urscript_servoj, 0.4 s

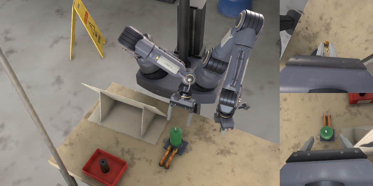R joints -31 53 34 106 -81 66 -64, 389 114 998, 53 -3 -85, -7 -100 0, 87. L joints 8 12 -5 113 -23 53 119, 381 322 1015, 0 0 -100, 88 47 0, 15. Torso joints 569. Base. Camera 1262 407 2247, -58 -32 -75, -39 92 -9
servoj([-0.5493, 0.9222, 0.5968, 1.8572, -1.4151, 1.1516, -1.1245]) # right
rq_move(54) # right
servoj([0.1414, 0.2106, -0.0916, 1.9674, -0.4061, 0.9209, 2.0710]) # left
rq_move(220) # left
set_torso([0.569])
set_base([0.000, 0.000, 0.0000])

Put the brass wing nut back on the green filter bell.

servoj([-0.5121, 0.6968, 0.7130, 1.8577, -1.2235, 1.2643, -1.3046]) # right
rq_move(36) # right
servoj([0.0329, 0.2473, -0.0495, 1.9845, -0.4263, 0.9238, 2.2406]) # left
rq_move(255) # left
